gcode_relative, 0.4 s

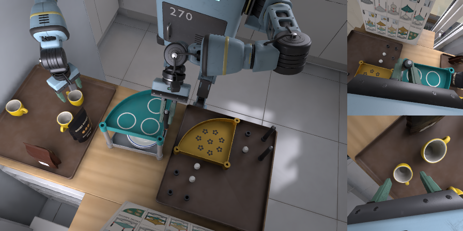R 477 -365 972, 0 0 -100, 96 -27 0, 76. L 533 68 1159, 64 11 -76, 14 -99 -2, 17. Base. Camera 912 201 1931, -46 -13 -88, -37 93 5

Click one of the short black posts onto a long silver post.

T2 G91 G1 X26.5 Y-83.7 Z1.2 A0.3 B0.2 C-16.7 S0.3
